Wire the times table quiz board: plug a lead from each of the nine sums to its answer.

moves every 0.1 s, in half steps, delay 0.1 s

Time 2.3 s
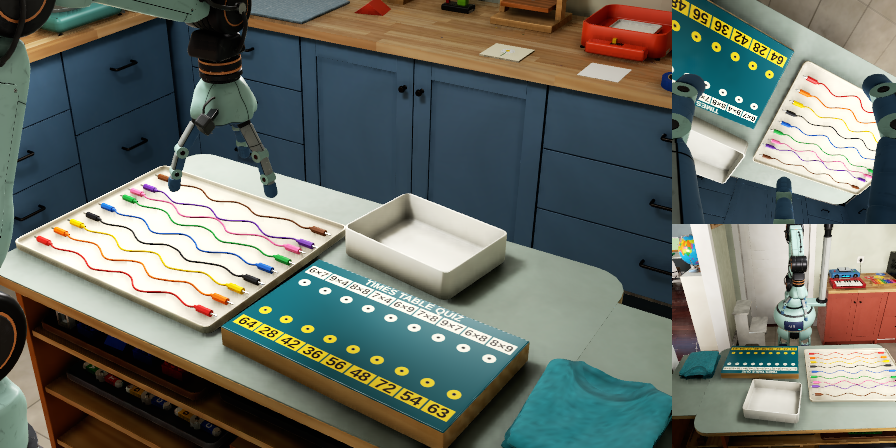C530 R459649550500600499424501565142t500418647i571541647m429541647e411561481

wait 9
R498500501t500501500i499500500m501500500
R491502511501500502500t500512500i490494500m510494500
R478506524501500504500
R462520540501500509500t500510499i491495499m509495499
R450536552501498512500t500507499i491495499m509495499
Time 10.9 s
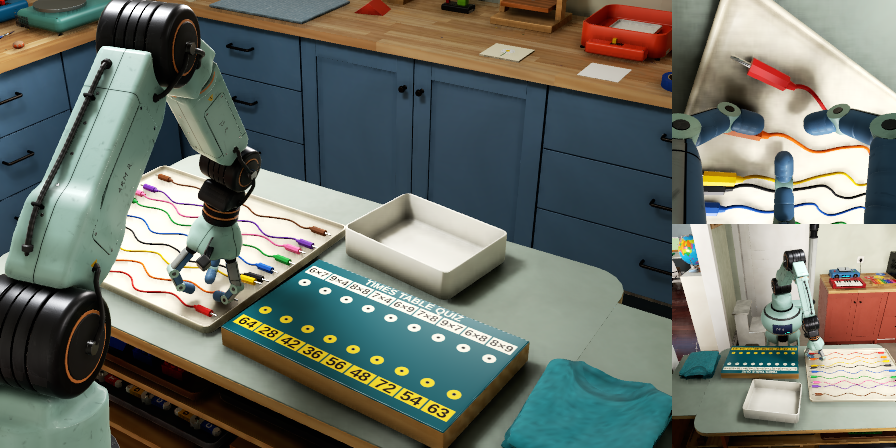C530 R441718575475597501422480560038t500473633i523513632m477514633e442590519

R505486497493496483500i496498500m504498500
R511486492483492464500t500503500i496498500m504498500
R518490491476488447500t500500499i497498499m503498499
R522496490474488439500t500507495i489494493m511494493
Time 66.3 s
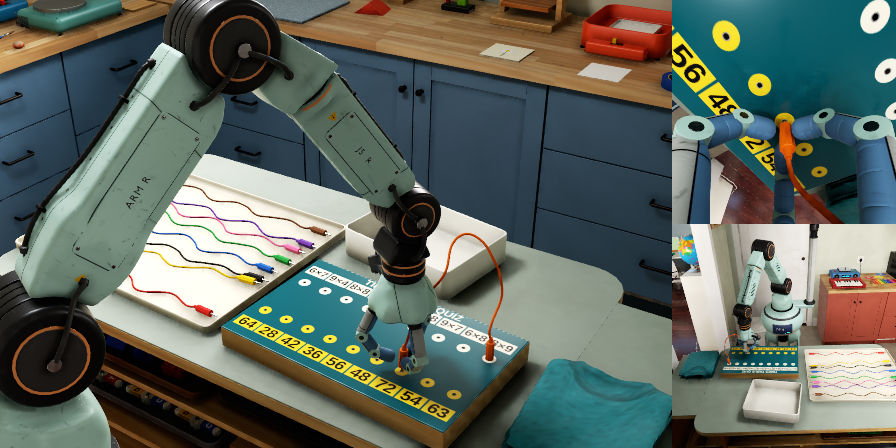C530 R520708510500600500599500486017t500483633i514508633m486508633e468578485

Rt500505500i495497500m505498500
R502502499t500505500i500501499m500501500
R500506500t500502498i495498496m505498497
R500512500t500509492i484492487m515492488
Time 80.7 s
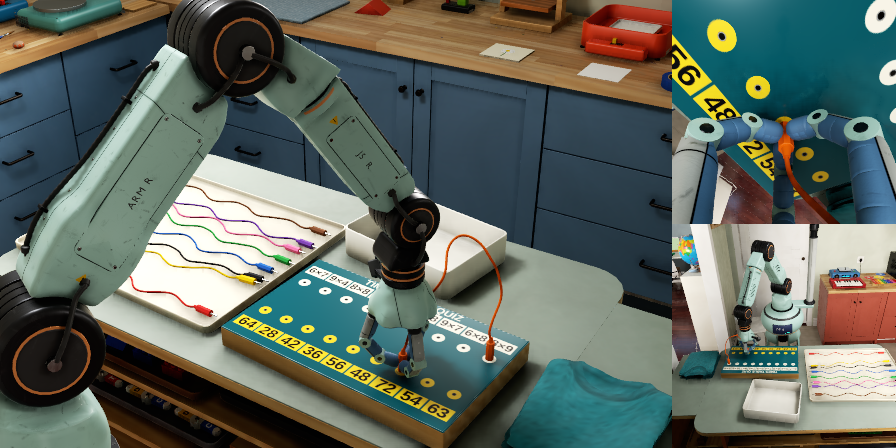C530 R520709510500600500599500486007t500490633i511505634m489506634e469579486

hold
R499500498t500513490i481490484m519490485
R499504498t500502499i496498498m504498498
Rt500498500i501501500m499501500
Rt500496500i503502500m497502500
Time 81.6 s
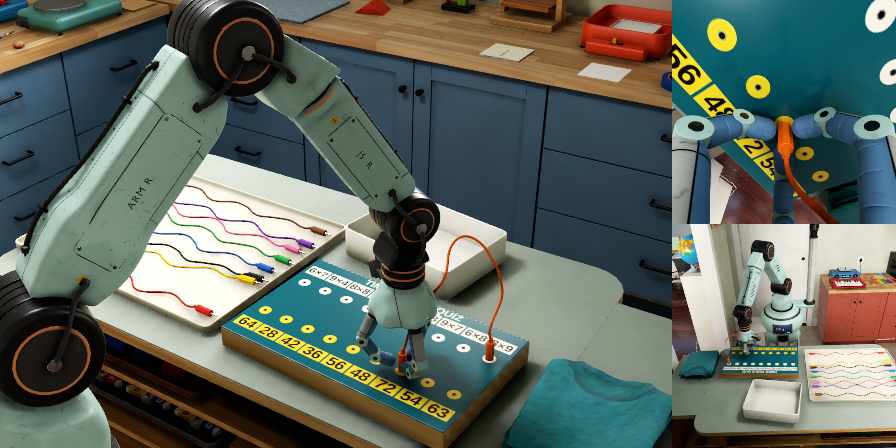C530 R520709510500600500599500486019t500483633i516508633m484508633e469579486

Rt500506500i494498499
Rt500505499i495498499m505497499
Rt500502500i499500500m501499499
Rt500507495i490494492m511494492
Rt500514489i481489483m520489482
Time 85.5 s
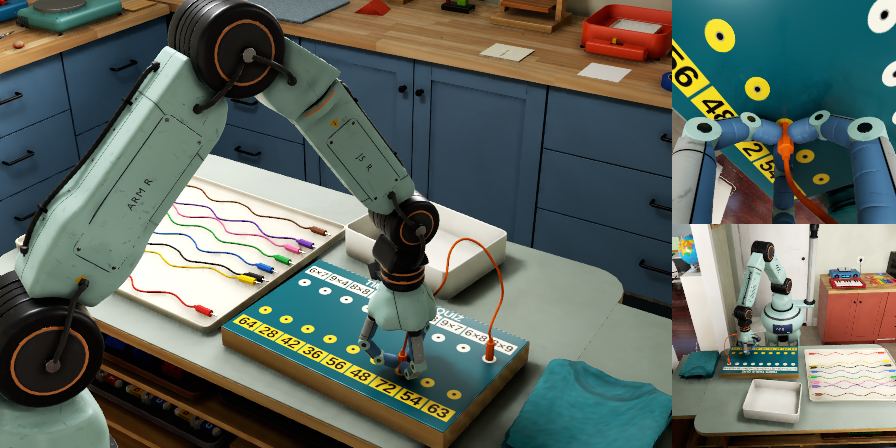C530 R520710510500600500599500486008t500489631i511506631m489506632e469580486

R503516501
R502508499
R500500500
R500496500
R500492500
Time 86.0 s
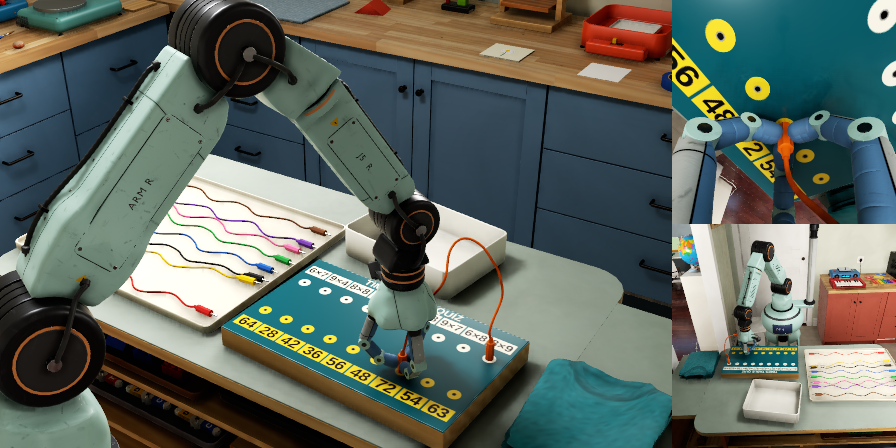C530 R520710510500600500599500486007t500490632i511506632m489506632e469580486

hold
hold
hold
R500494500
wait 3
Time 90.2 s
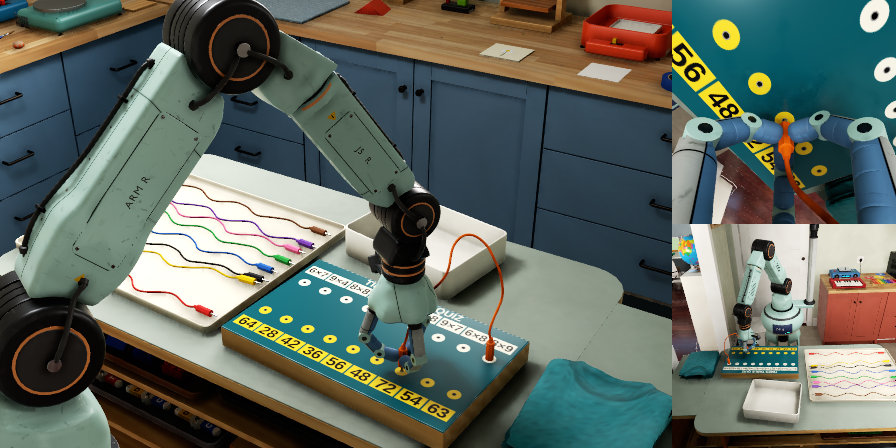C530 R520707510500600500599500486007t500490632i511506632m489506632e468578485

R502514499
R502516499
R500516500
R500518500
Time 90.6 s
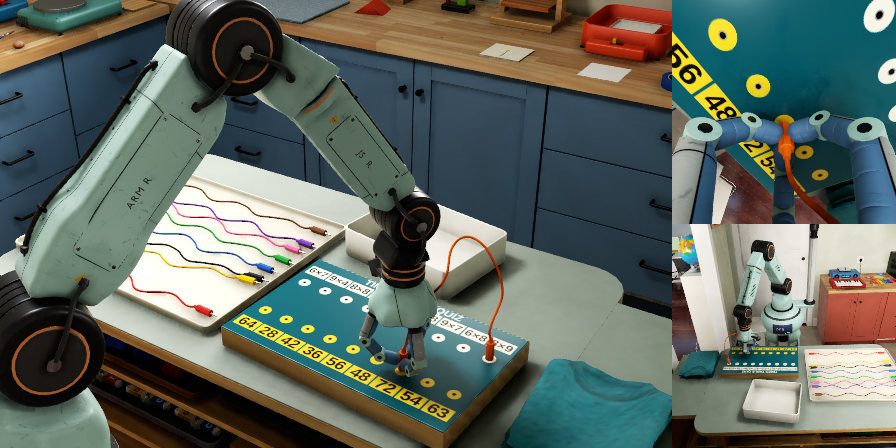C530 R520709510500600500599500486007t500490632i511506632m489506632e469579486

R503520501
R502518499
R502520499
hold
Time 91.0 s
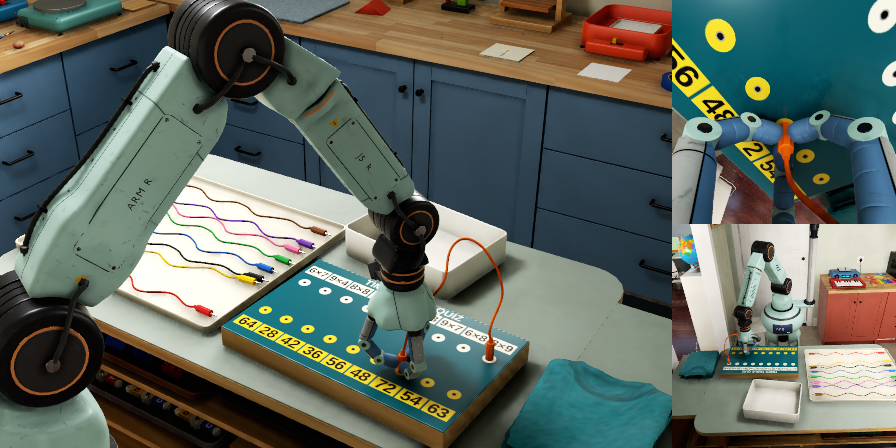C530 R520710510500600500599500486008t500490631i511506632m489506632e469580486

hold
R500510500
R500504500
R500500500
R500498500
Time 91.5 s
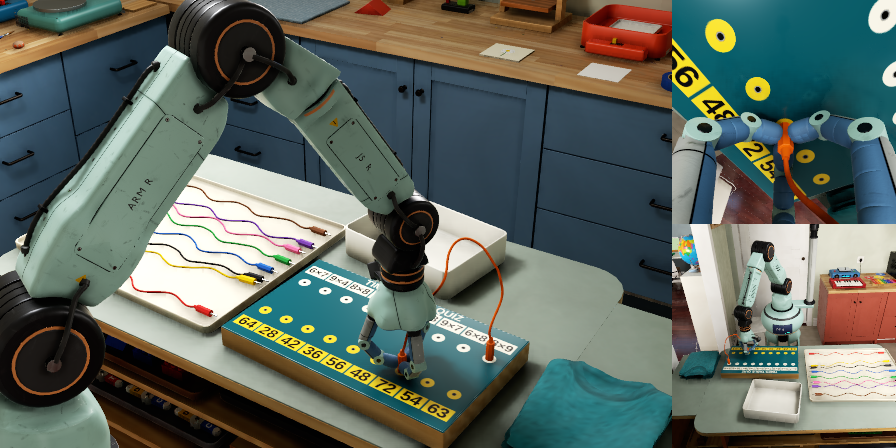C530 R520710510500600500599500486007t500490631i511506632m489506632e469580486

R500498500
hold
R500498500
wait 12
R500498500
R500496500
hold
hold
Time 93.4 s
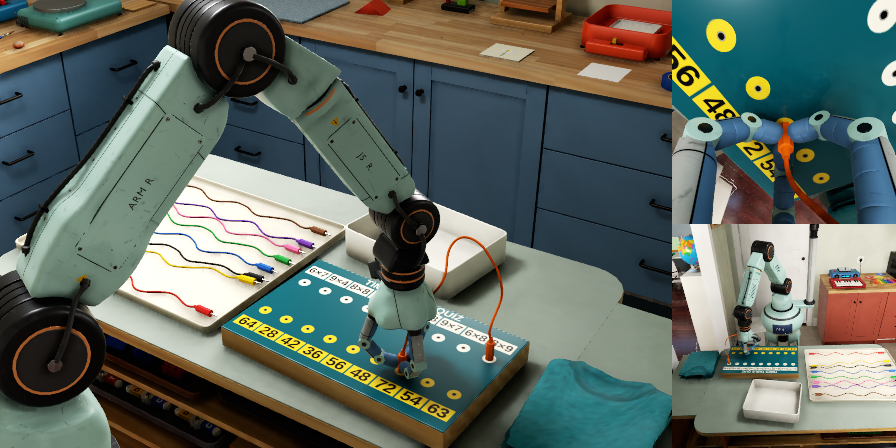C530 R520710510500600500599500486007t500490632i511506632m489506632e469580486

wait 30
R500502500t500512491i483490486m517490486
R500506500t500502499i496498498m504498498
Rt500498500i501501500m499501500
Rt500496500i503502500m497502500
Rt500491500i507504500m493504500
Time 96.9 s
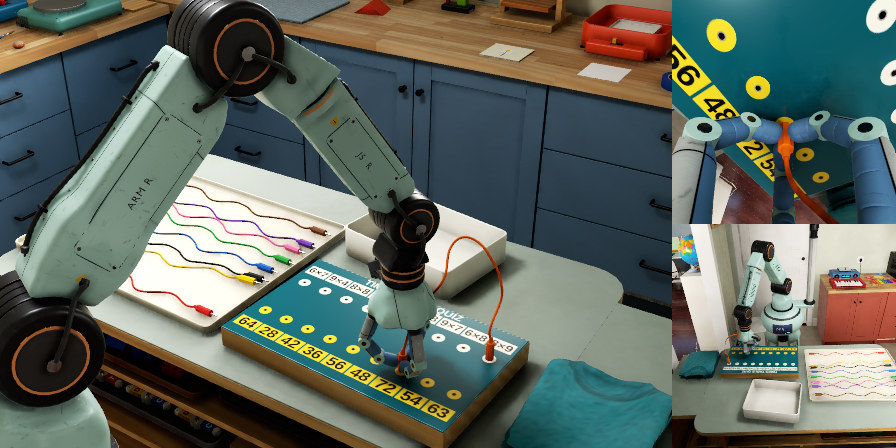C530 R520710510500600500599500486009t500489632i511507632m488506633e469580486

Rt500485500i512507500m488507500
Rt500489500i509505500m491506500
Rt500495500i505503500m496503500
Rt500500501
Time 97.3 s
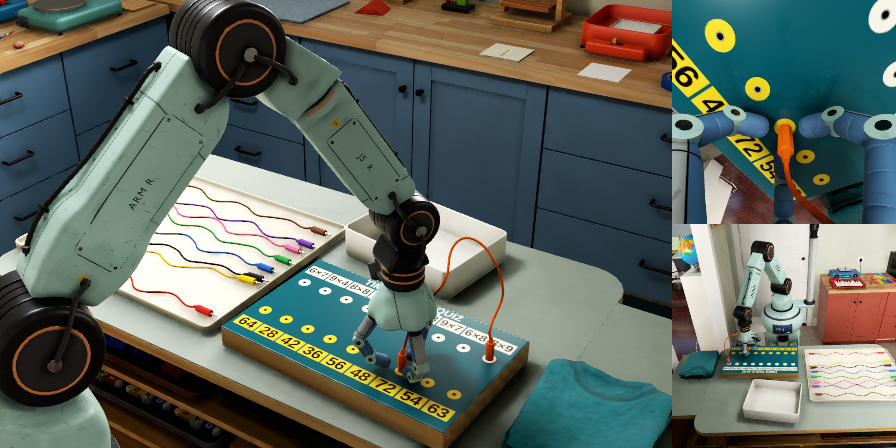C530 R520710510500600500599500486034t500475632i522513632m478513633e469580486

hold
hold
R500498500i499499500
R500486500
R500472500
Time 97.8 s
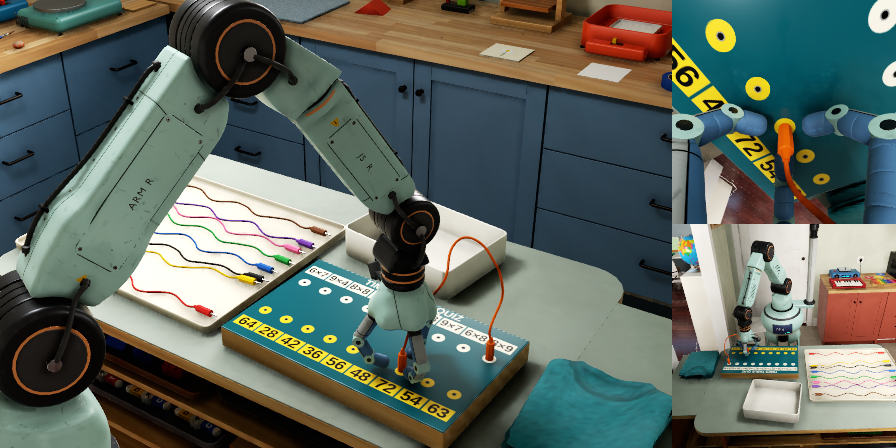C530 R520710510500600500599500486034t500475633i522513632m478513632e469580486

R499450498
R499432498
R498414501
R498402501
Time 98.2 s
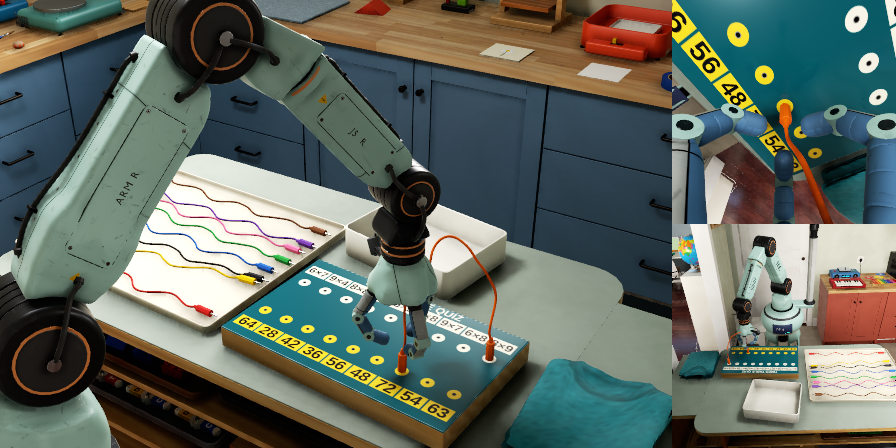C530 R520697510500600500599500486034t500475633i521512632m478513632e464575483

R500394500
R500396500
R500396500
R496400502501498502500t500498500i502501501m498501500
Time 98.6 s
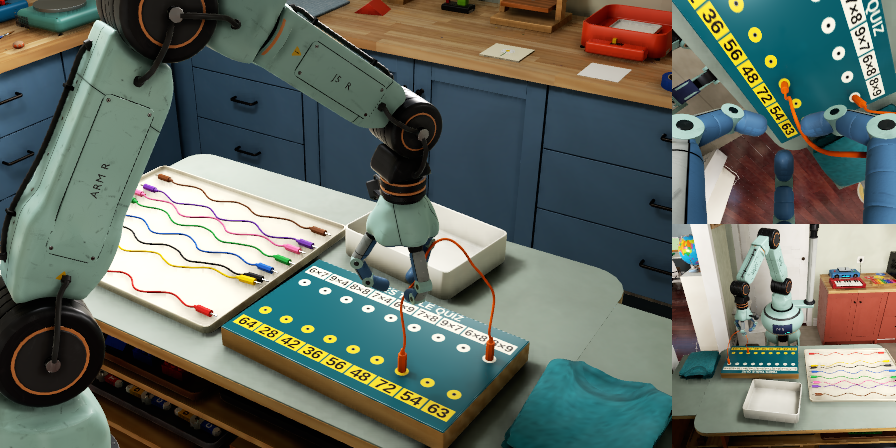C530 R520674510500600500599500486034t500475633i521512632m478513632e453567477

R485408510499488503500
R470428521499476503500m499501500
R451454536500460504500i501501500
R433478548501444506500
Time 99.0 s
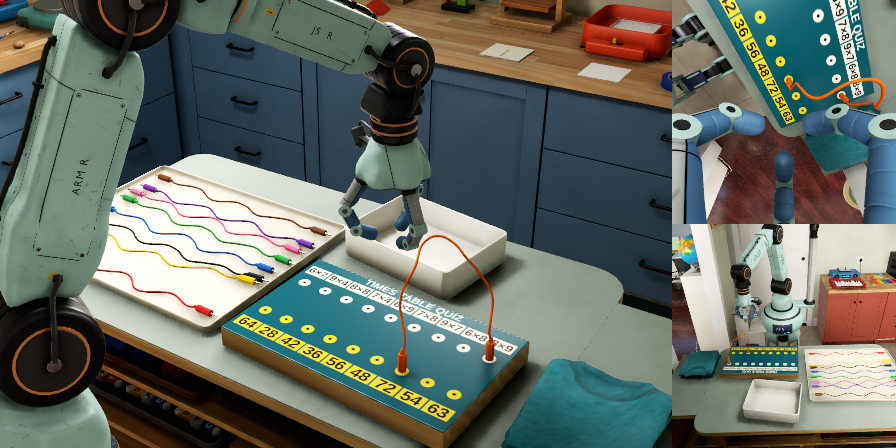C530 R515656513499600500600501499037t500473633i523513633m477514633e445562474

R418502558504432507500
R407518564504424507500
R404532566505418509500
R407542564507420508500
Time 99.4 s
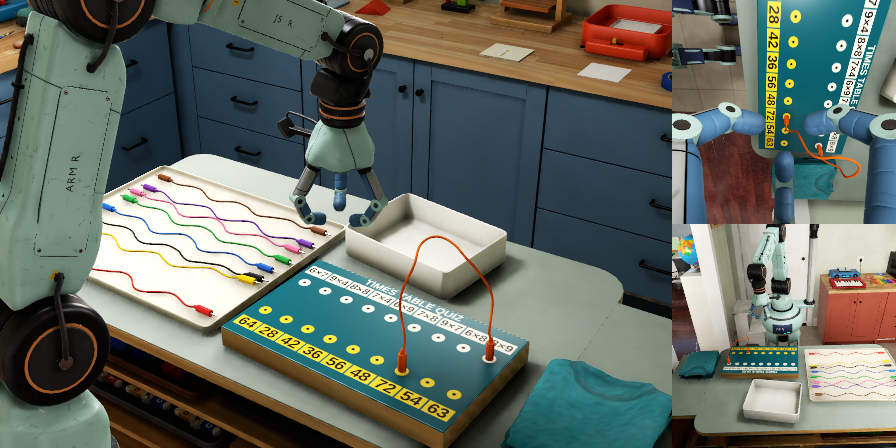C530 R496657527494600500586505550038t500473633i523514633m477514633e438560474

R409554563509420509500
R412560561511418508500
R418564558511420508500
R418566558511422508500
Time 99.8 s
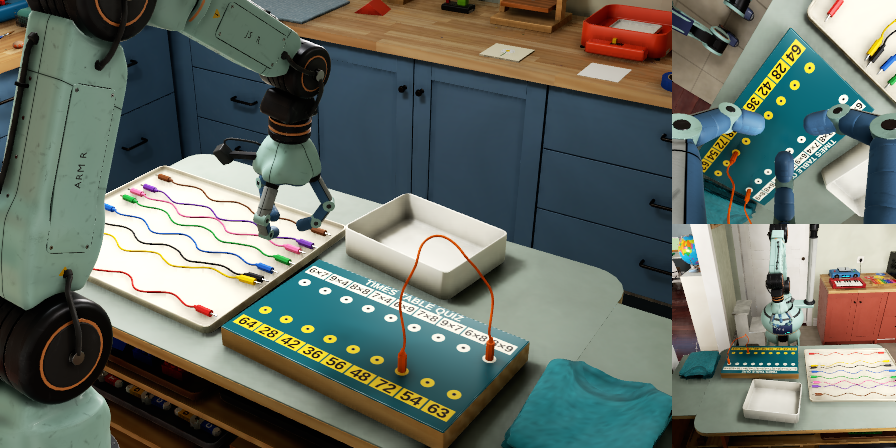C530 R476669540488599500540504591038t500473633i523514633m477514633e437561478

R416570559514420509500
R418568558515420508500
R418566558515422508500
R418566558517422507500
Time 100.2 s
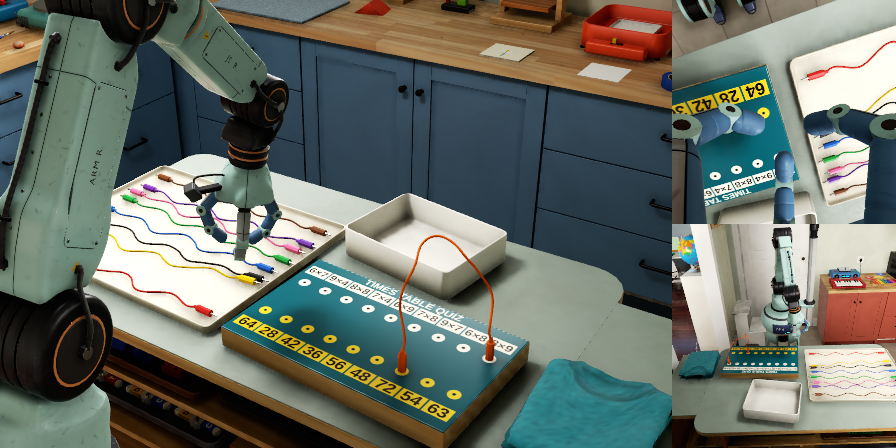C530 R457684553482598500480496598038t500473633i523514633m477514633e438566489

R422568558517426507500
R430568551517434507500
R443570542514444506500
R460568531512460505500
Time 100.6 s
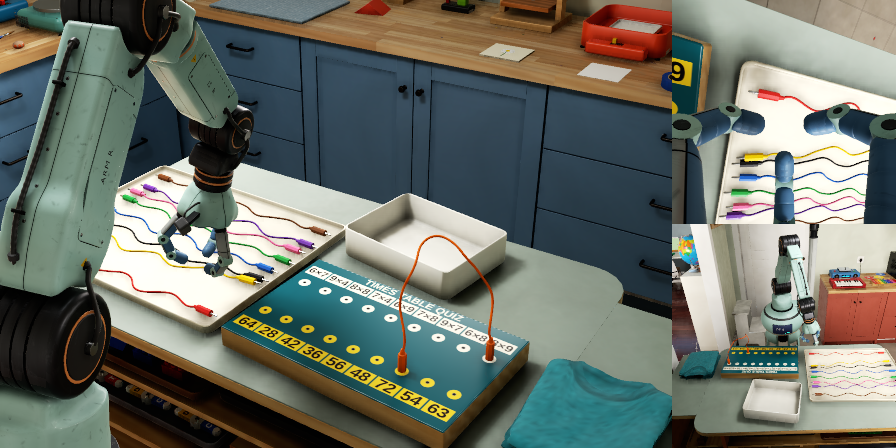C530 R440699565477597501433484572038t500473633i523514633m477514633e438574503

R478560519508478502500
R490550507504492500500
R496536502
R500524500
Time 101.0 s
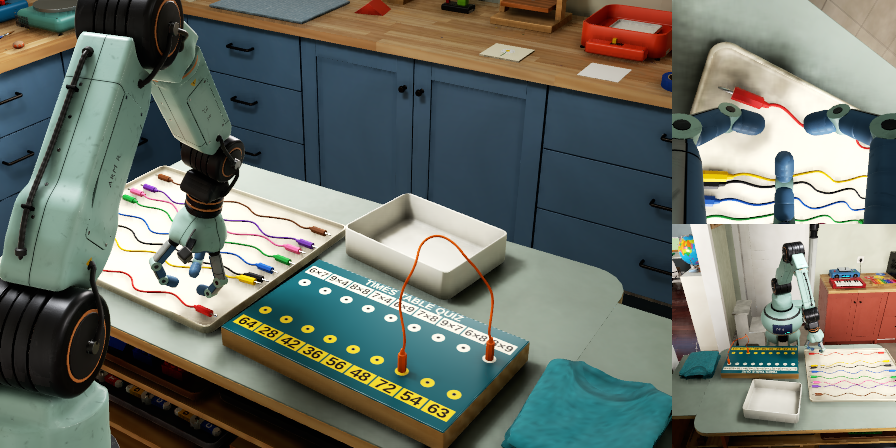C530 R435711568476597501423480561038t500473633i523514633m477514633e438581512

R502512499500500500500
hold
hold
hold
R495504491
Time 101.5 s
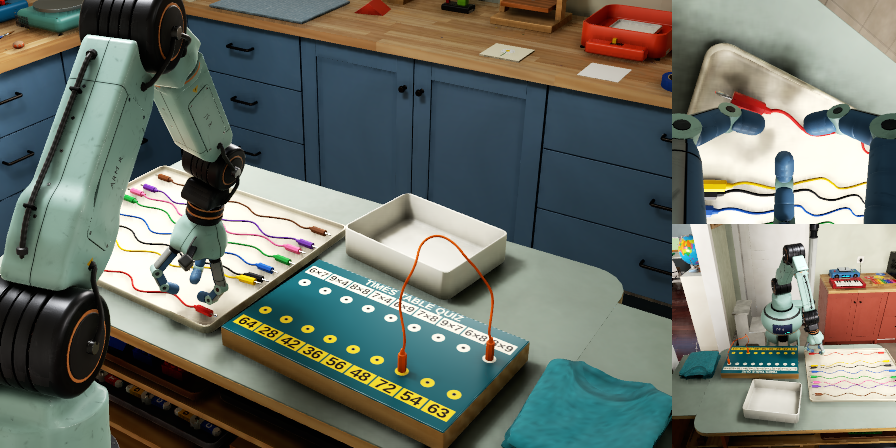C530 R435714568475597501423480561038t500473633i523514633m477514633e439583514

R489508483501502502500
R487514480501504502500
R490518481
R493518488
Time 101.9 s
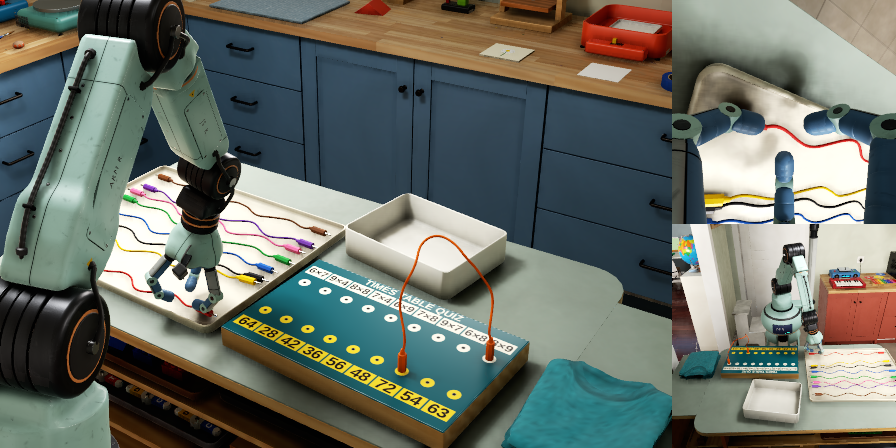C530 R433716564475597502424479562038t500473633i523514633m477514633e438583514

R497516495
R500508500
R503502505
R509500513
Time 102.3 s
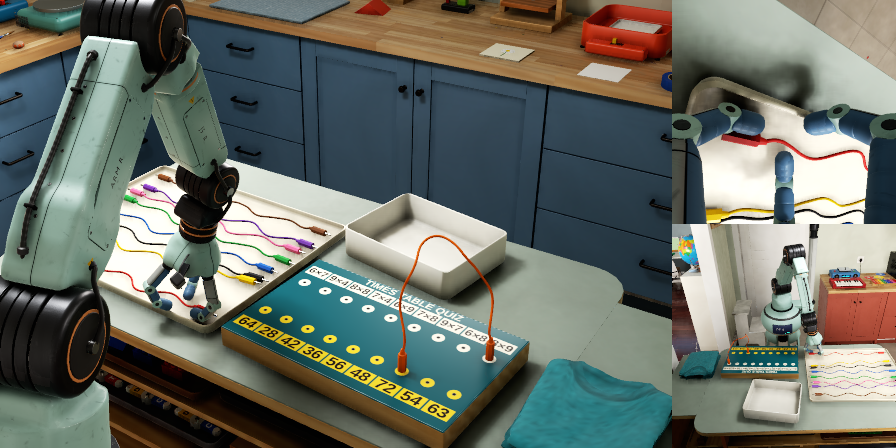C530 R433719564475597502424479562038t500473633i523514633m477514633e439584515

R517500523
R521500527
R520500525
R513498516
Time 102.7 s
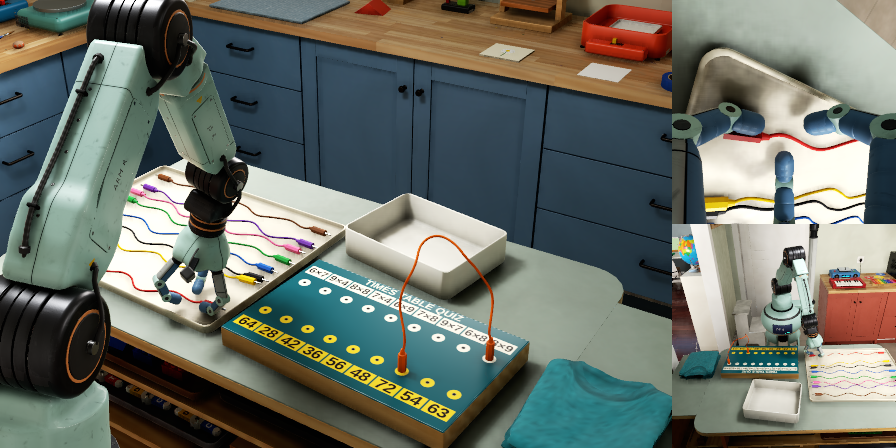C530 R436719569475597502424479562038t500473633i523514633m477514633e440586516

R503494505501500497500t500506500i496497500m504497500
R502490499498498492500
R504486495493494483500i496497500m504497500
R511486492485486463500t500500499i497499499m502499499
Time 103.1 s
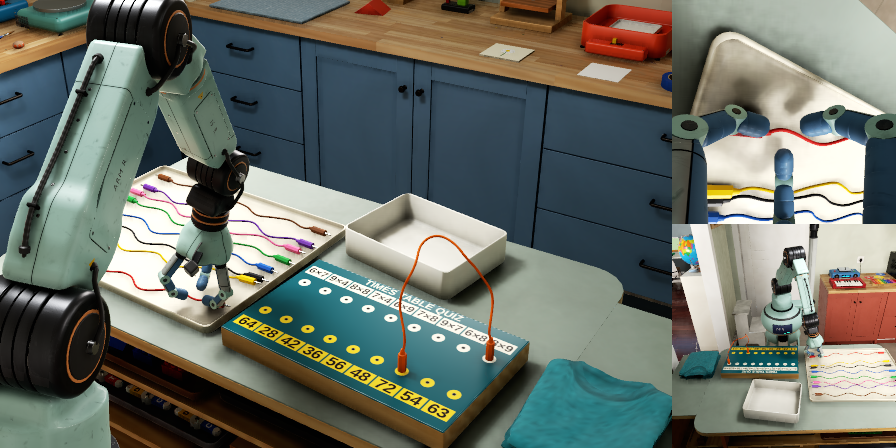C530 R438717569479598500423483561029t500478633i520511633m480511633e440586517

R518490488478480446500t500506496i489494494m510494494
R521496489473478437500t500501499i496498498m504498498
R522500490475478436500t500507496i490494494m510494494
R521500493479480445500t500498502i504502503m496502503
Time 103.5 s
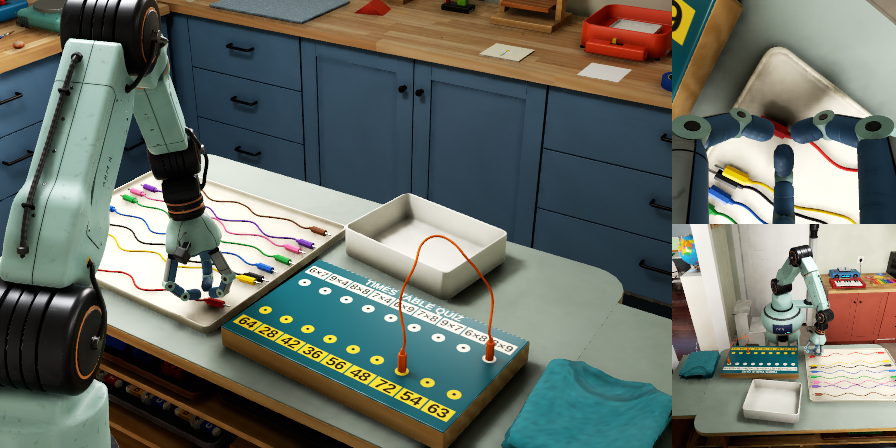C530 R443715567519597484416525549017t500482631i513508629m486508629e431586519

R517502493484484458500
R509502495491492475500
R502500499
Rm499501501
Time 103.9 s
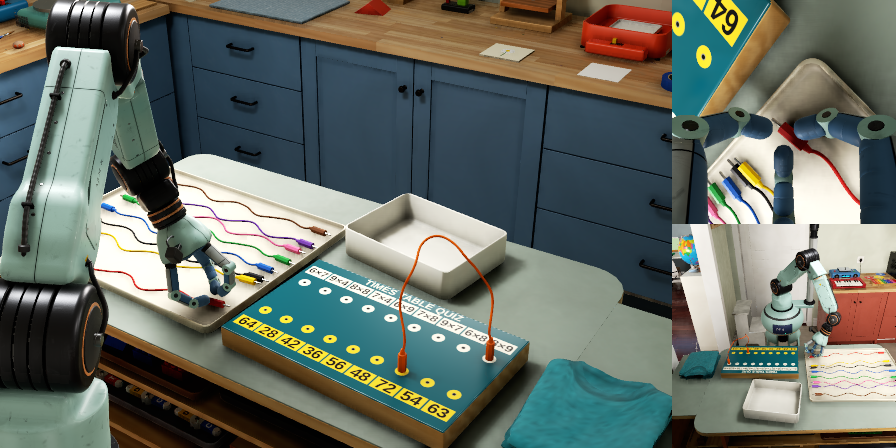C530 R447715565545587479422550538023t500480632i516509632m483509632e424591524

hold
hold
R498502505500498500500
R499504510
R499504510498498501500
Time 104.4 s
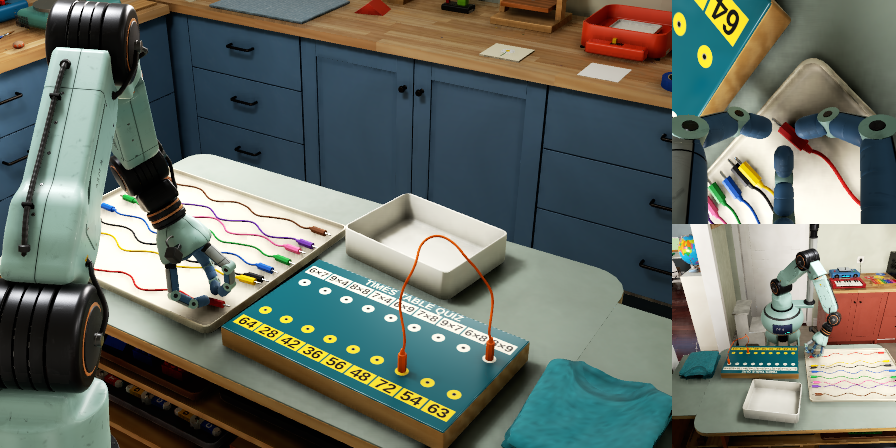C530 R447715566545587479422550537024t500480632i517510632m482510633e423591525

R499504507
R500508504
R501510502
R500510500
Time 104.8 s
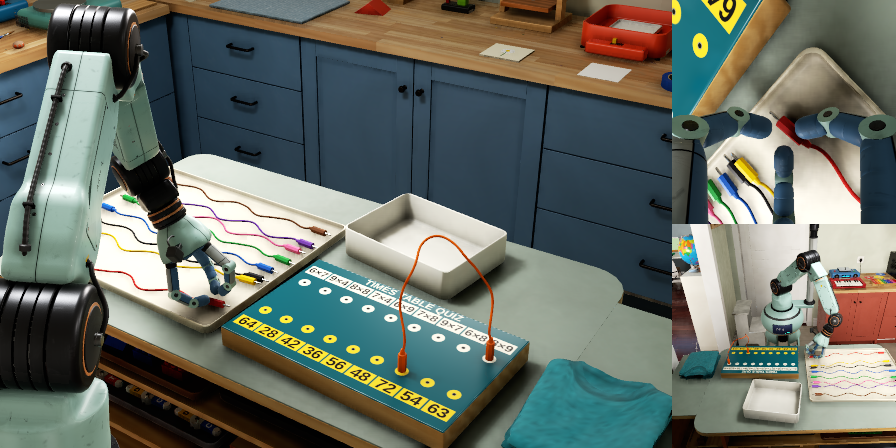C530 R446716567545587479421550536024t500480632i517510632m482510633e423593526

R500510500
R500508500
R500508500
R500506500
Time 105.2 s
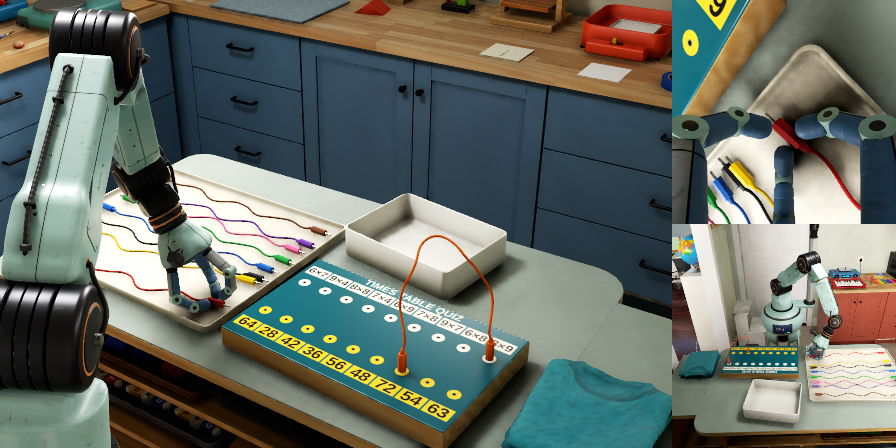C530 R446718567545587479421550536024t500480632i517510632m482510633e423594527

R500506500
R500508500
R500500500
Ri500502501
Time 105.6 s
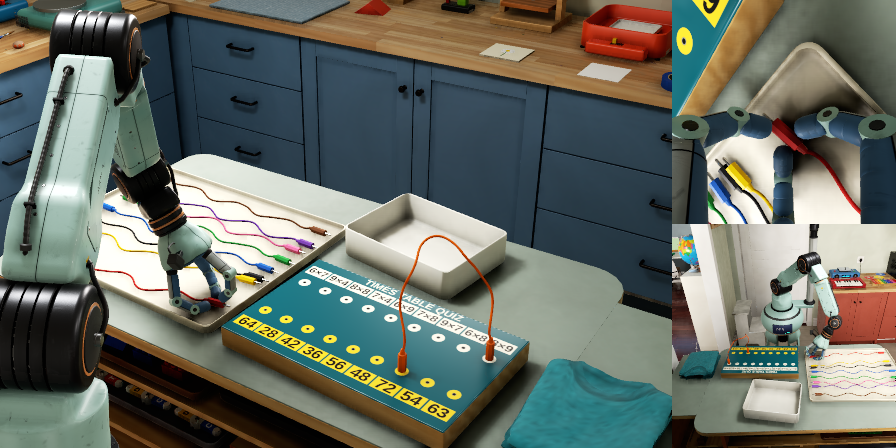C530 R446719568545587479421550536023t500480632i517509632m483509631e423595527

hold
Rm500501501
R500500500
hold
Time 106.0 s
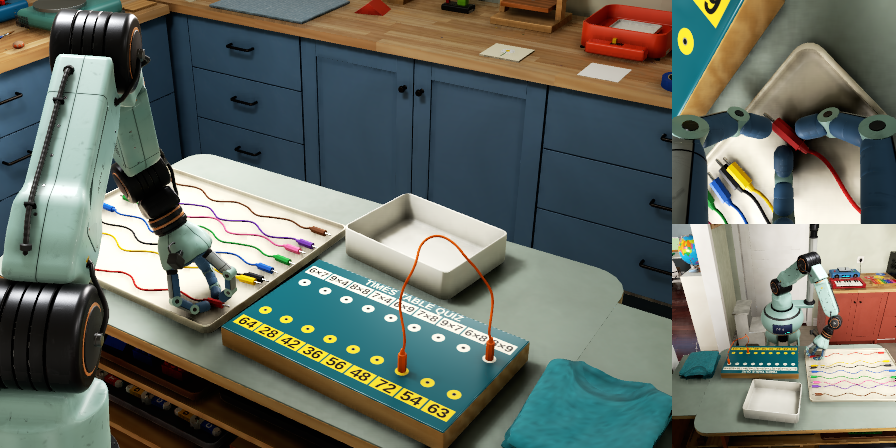C530 R446719568545587479421550536023t500480632i517510632m483510632e423595527

Ri500499500
R500502500t500503499i497498498m503498498
R500504500
Ri497498498m503498498
Rt500502499i498499499m502499499
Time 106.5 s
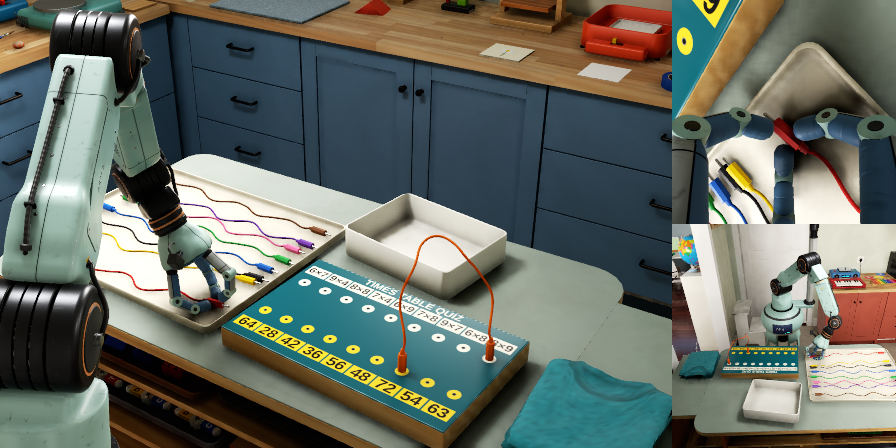C530 R446719568545587479421550536018t500482632i515508631m485508631e423595527

hold
hold
Ri499499500m501500500
R500500500
R500496500i499499500m501500500
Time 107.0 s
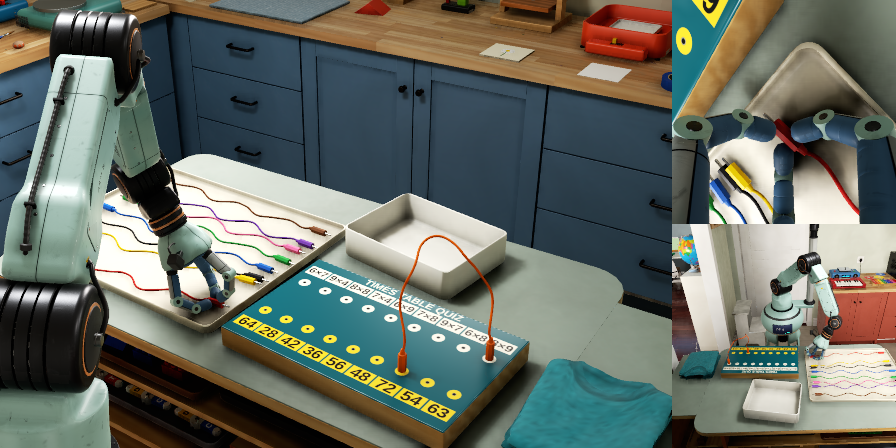C530 R446720568545587479421550536015t500484631i513508630m486507630e423595527

R500490500t500501501i498499500
R500486500m502499500
R500484500t500501500
R500488500t500502499i498499499
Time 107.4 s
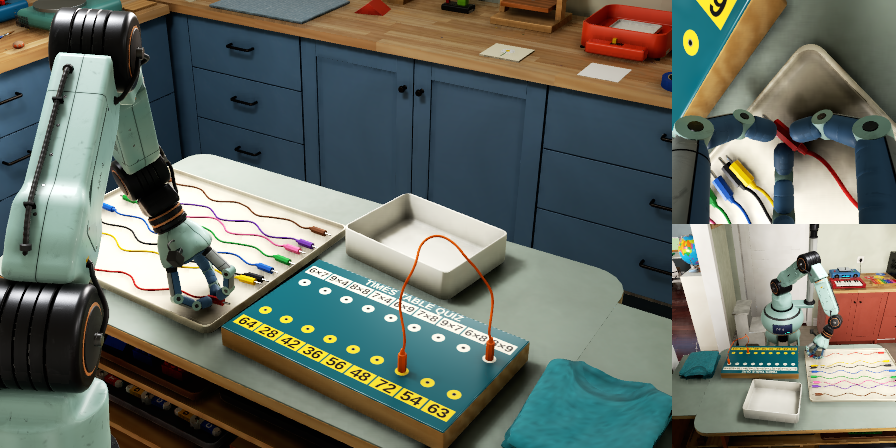C530 R446717568545587479421550536014t500484631i513507631m487507631e423593526

R500494500t500502500m503499499
Ri497499499
hold
Rm503499498
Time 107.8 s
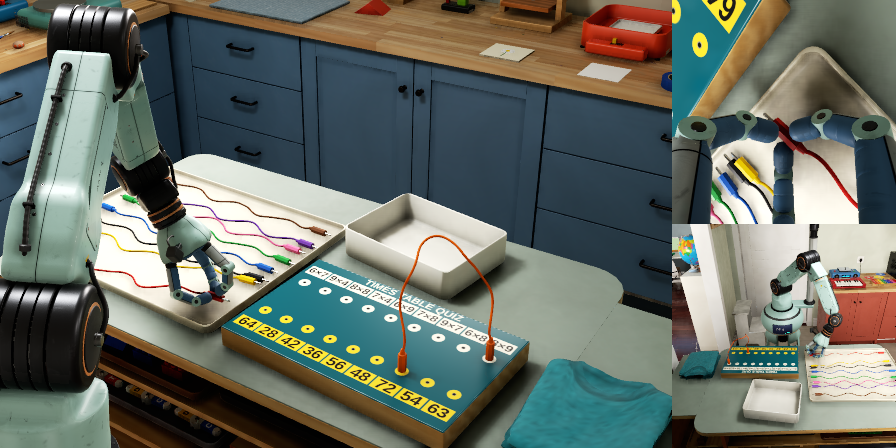C530 R446716568545587479421550536012t500486631i513506632m487507631e423593526

R502492499t500502499i495498497m505498497
R503480496
R508460493
R514442488i494499497
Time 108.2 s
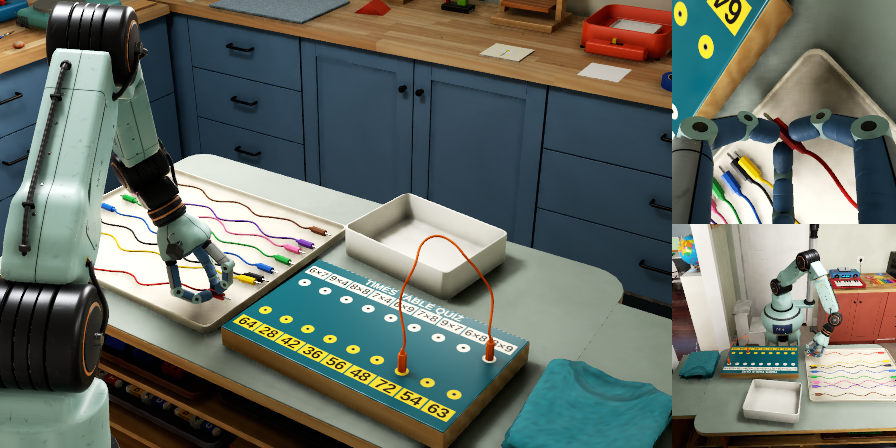C530 R447714567545587479421550536011t500487631i513506632m487506631e423591525

R526428477
R539416467m506498497
R555408454
R564412445
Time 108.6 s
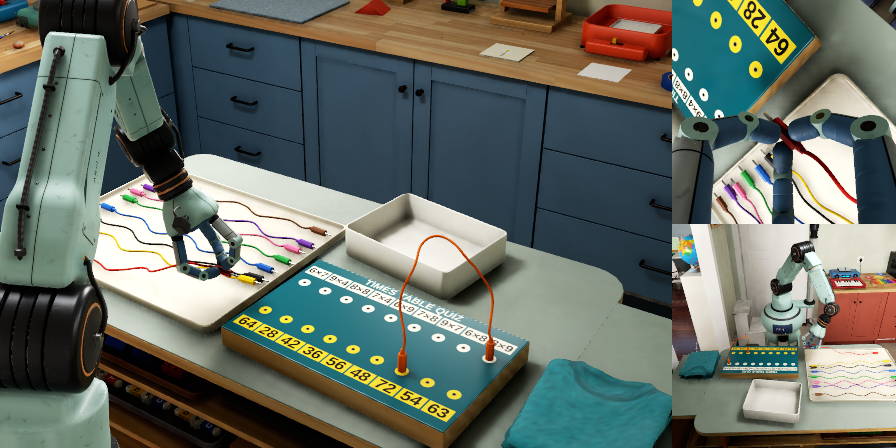C530 R452698563545587479421549537011t500488630i513506632m487506631e426580514

R570412440
R573410438
R575412437
R575412437i494499496m506499496
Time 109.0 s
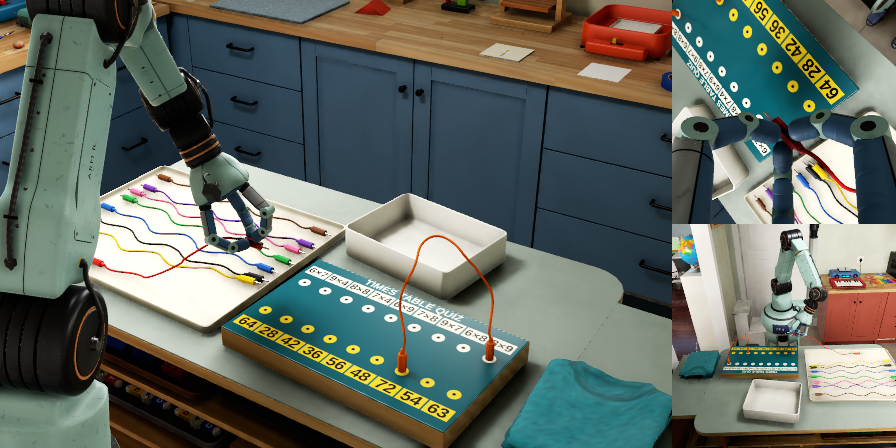C530 R468678550544587479421549536011t500488630i513506632m487506632e430567496

R576412439
R576410439
R576412439499500498500
R578414438
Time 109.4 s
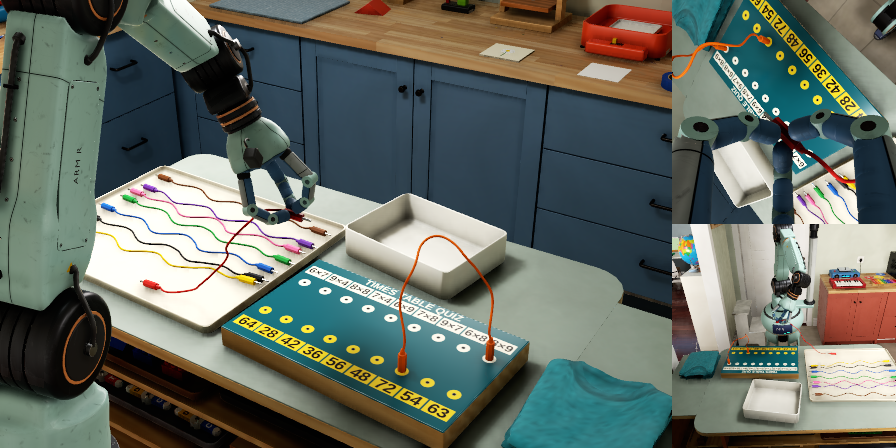C530 R485658536544587479421549537011t500488630i513506632m487506632e430560478

R579428439
R584442437t500499500
R588462436m507499496
R591480437
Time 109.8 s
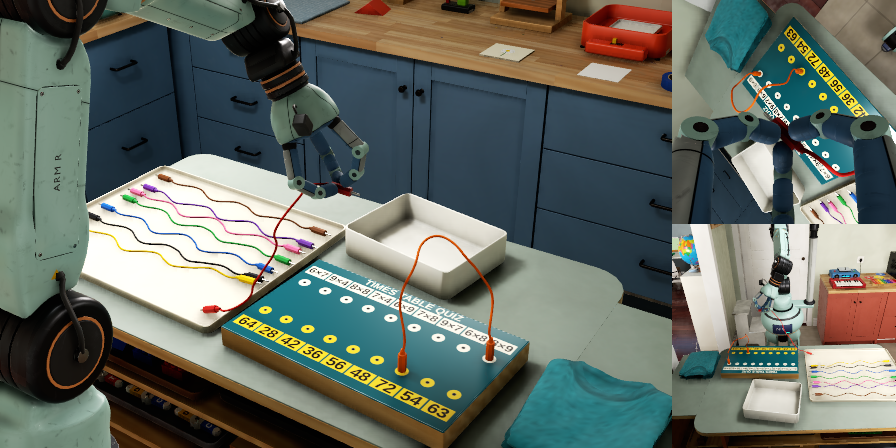C530 R503642522544587479421549537011t500488630i513506632m487506631e428557467

R585502443503500505500t500500501i493500496
R578522442508500514500
R561544444514502526500
R542564448521502539500
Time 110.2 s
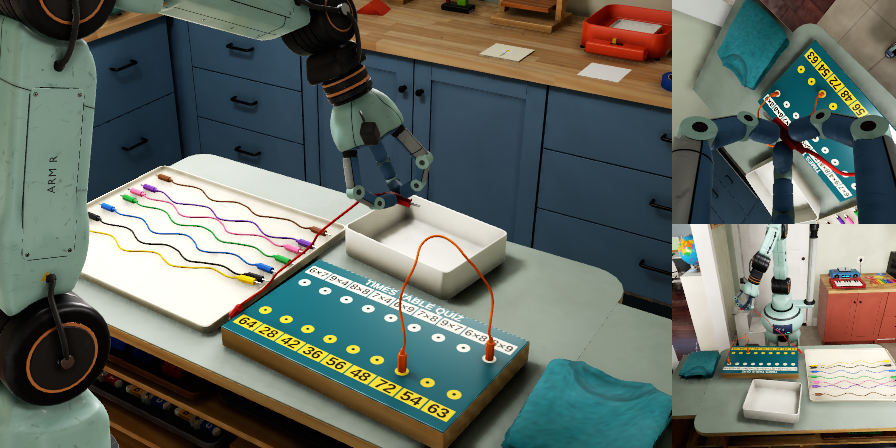C530 R521642508539590481418543538011t500487631i513506632m487506631e431557468

R526582452527502549500
R516596455531502558500
R513602457534502563500
R512602455535502565500
